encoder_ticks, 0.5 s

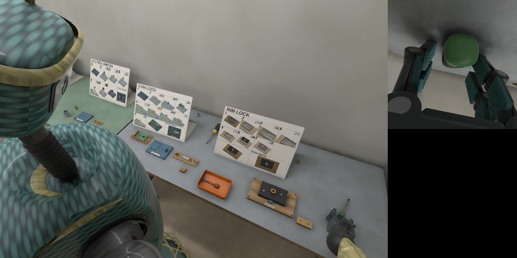R joints 89 59 50 95 -10 22 -67, 856 -427 31, 80 15 -58, -17 98 1, 55. Torso joints 808. Base. Camera 144 -341 976, 39 59 -71, 82 -58 -3
3063,2721,2617,3127,1937,2299,1280,55,808,0,0,2048

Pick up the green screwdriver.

3062,2721,2618,3126,1935,2298,1282,31,808,0,0,2048
